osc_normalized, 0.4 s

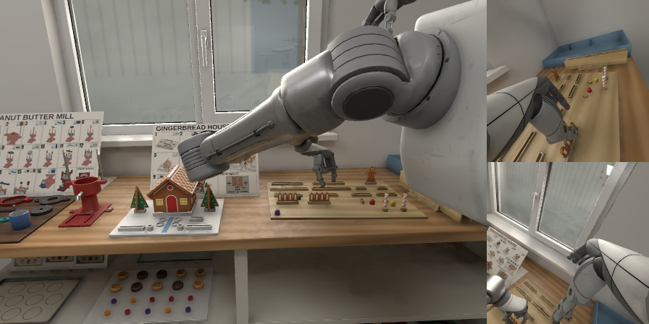R 539 -54 1395, 17 28 -94, 98 4 19, 104, tips 9 -10 133, 25 112 135, 7 113 135, -11 113 131. L 549 53 948, -20 -19 -96, -48 87 -7, 23, tips 14 -23 134, 16 -78 136, 7 -47 80, -11 -44 72. Base. Camera -309 477 1281, 95 -15 -27, -16 -99 -2

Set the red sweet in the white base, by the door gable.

[0.000, -0.005, 0.000, 0.000, 0.000, 0.000, -1.00, 0.000, 0.000, 0.000, 0.000, 0.000, 0.000, 0.000, 0.000, 0.000, 0.000, 0.000, 0.000, -0.053, -0.561, -0.094, 0.007, 0.088, 0.182, 0.56, 0.000, 0.000, 0.000, 0.000, 0.000, 0.000, 0.000, 0.000, 0.000, 0.000, 0.000, 0.000, 0.000, 0.000, 0.000]
